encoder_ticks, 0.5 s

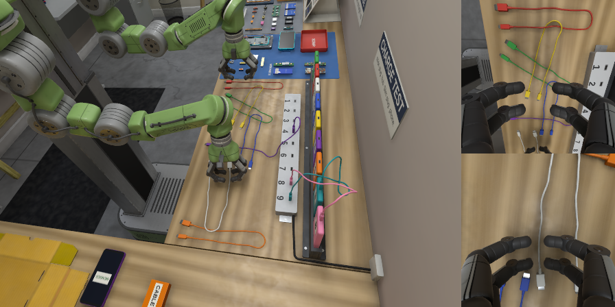R joints -7 -10 71 42 121 127 -50, 528 -205 30, 4 -23 -97, -99 -14 0, 16, tips 18 -16 131, 18 16 131, -18 16 131, -18 -16 131. L joints -6 -6 86 37 109 160 -65, 523 154 158, 1 0 -100, 100 -1 1, 36, tips 19 26 131, 18 -26 131, -18 -26 131, -18 26 131. Torso joints 676. Base. Camera 714 -647 756, -21 58 -78, 98 17 -14
1972,1929,2852,2531,3425,3491,1484,16,18,-16,131,18,16,131,-18,16,131,-18,-16,131,1982,1981,3030,2468,3290,3867,1303,36,19,26,131,18,-26,131,-18,-26,131,-18,26,131,676,0,0,2048

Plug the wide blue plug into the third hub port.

1967,1934,2796,2544,3454,3432,1524,6,18,-10,131,18,11,131,-18,11,131,-18,-11,131,1981,1981,3029,2470,3290,3867,1303,37,19,26,131,18,-26,131,-18,-26,131,-18,26,131,676,0,0,2048
